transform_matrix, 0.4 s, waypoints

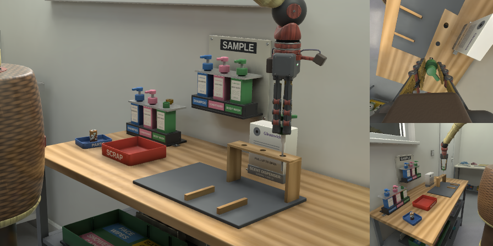R 743 -280 204, 1 0 -100, 76 65 1, 33. Base. Camera -69 -1326 517, 44 87 -23, 89 -45 1
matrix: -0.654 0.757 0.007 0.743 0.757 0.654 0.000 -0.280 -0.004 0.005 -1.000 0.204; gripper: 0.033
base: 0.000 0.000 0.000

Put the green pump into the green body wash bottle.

matrix: -0.654 0.756 0.000 0.742 0.756 0.654 0.003 -0.280 0.003 0.002 -1.000 0.254; gripper: 0.026
